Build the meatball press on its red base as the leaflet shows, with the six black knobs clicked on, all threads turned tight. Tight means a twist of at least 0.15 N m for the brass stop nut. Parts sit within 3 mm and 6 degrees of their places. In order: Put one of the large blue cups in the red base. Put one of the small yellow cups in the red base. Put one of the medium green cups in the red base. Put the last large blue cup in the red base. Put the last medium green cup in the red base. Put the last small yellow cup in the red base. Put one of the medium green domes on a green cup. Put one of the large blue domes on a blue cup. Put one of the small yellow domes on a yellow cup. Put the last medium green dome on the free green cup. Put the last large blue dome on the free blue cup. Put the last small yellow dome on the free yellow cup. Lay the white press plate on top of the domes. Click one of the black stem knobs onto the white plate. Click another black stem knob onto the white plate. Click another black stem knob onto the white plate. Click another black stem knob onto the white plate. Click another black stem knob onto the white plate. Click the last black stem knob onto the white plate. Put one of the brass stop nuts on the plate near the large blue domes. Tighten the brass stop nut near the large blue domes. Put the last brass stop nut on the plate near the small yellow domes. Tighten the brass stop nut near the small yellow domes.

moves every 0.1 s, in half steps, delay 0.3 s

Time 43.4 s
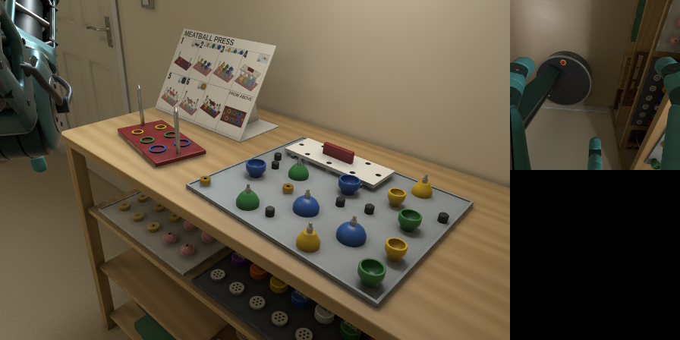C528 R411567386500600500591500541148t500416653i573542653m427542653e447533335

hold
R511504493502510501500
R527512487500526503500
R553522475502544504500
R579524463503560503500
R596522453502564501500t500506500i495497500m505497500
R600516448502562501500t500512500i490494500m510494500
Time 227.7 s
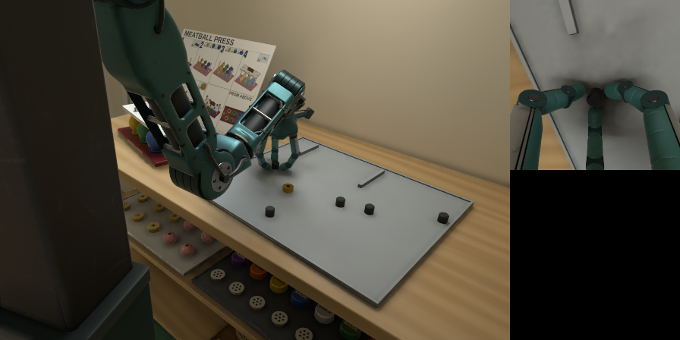C528 R521614472500599514504514401028t500477652i519511652m480511652e484580397

Rt500505500i496498500m504497500
Rt500505500i496498500m504497500
Rt500505500i496497500m504497500
Rt500505498i494496497m506496497
Rt500515492i481489488m519489488
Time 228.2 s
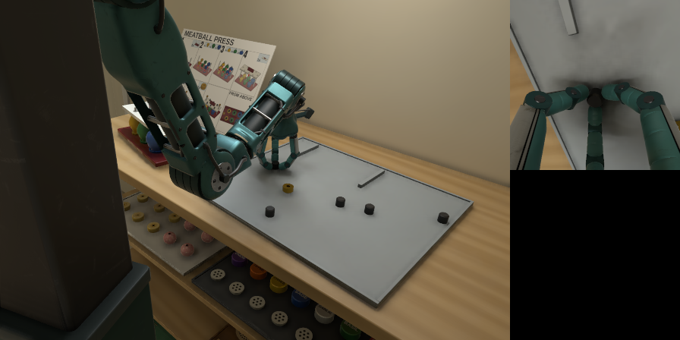C528 R521614472500599514504514401018t500483653i515509653m485509653e484580397

Rt500524485i471483477m529483477
Rt500526483i468482474m532482474
Ri469482475
Rt500524484
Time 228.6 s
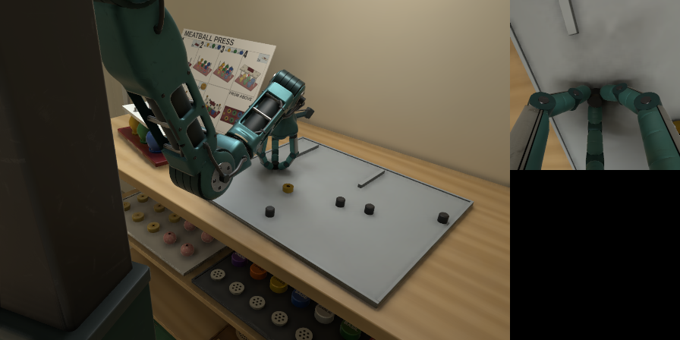C528 R521613472500599514504514401014t500486652i514508652m486508652e484580397

Rt500524485
hold
hold
R500478500
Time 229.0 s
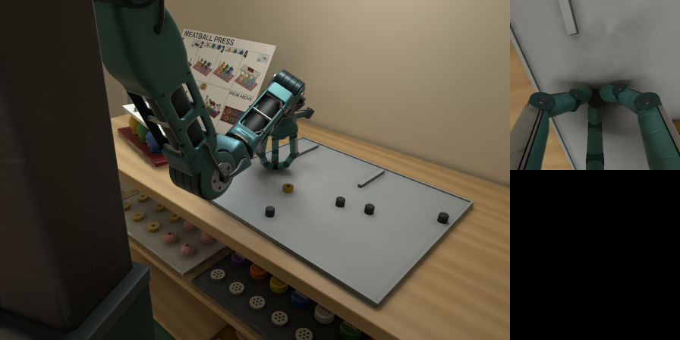C528 R521614472500599514504514401012t500487651i513508652m487508652e484580397

R499454502
R487442510500494500500
R469442518500486500500
R447448531500476500500
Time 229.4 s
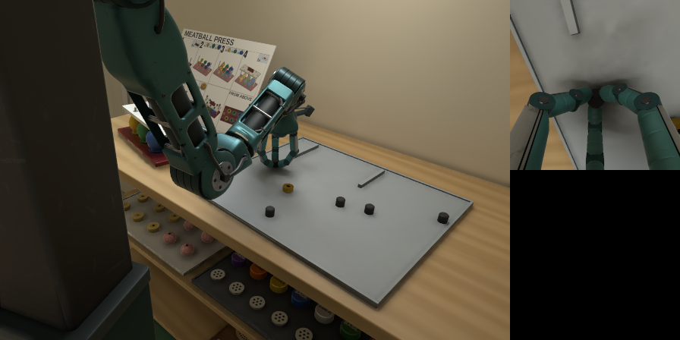C528 R521609472500599514504514401012t500487651i513508652m487508652e484580398

R429454542499468502500
R420462547499462502500
R419466549499462502500
R417470547500462500500
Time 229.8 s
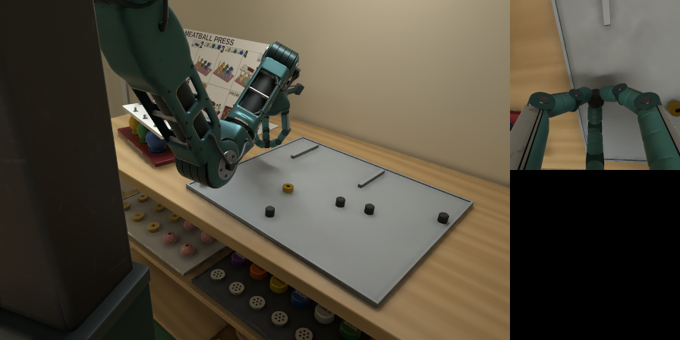C528 R510598478498599514519514403012t500487651i513508652m487508652e485577405

R420472547500462500500
R420474547500462500500
R420476547500462500500
R420476547500462500500
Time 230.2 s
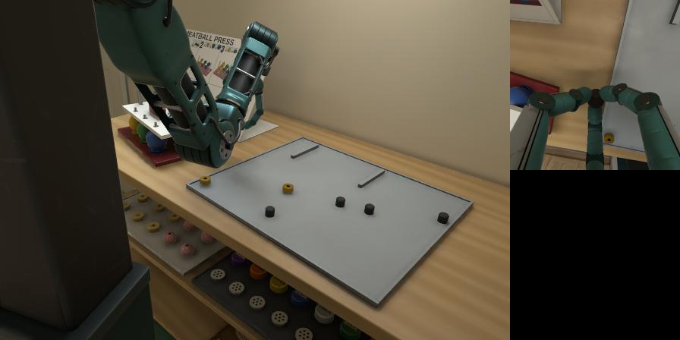C528 R493591488494599512546513412012t500487651i513508652m487508652e482572415

R420476547499462502500i469483476m532482474
R418478546499462502500i469483476m532482474
R420480547502464501500i469483476m532482474
R420480547502464501500i468484476m532482474
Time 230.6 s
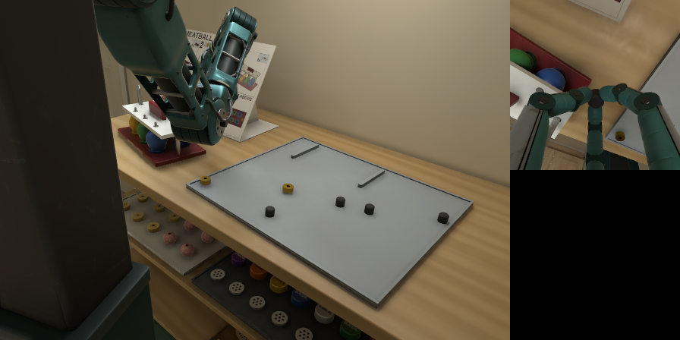C528 R476586498492599509568512428012t500487651i513508652m487508652e478565426

R421482546500464500500i468484476m533482474
R423488544500464500500t500523485i468484475m533482473
R431496541502468501500i468484475m533482473
R450508531502476501500i468484476m533482474
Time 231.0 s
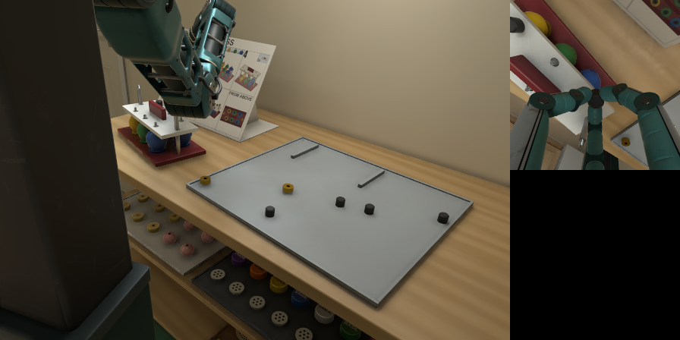C528 R459582508490599506585512449012t500487651i513508652m487508652e472556436

R472518518502486501500i468484476m533483474
R489516507t500523486i468484476m533483474
R497506500i468484476m533483474
Ri468484476m533483474
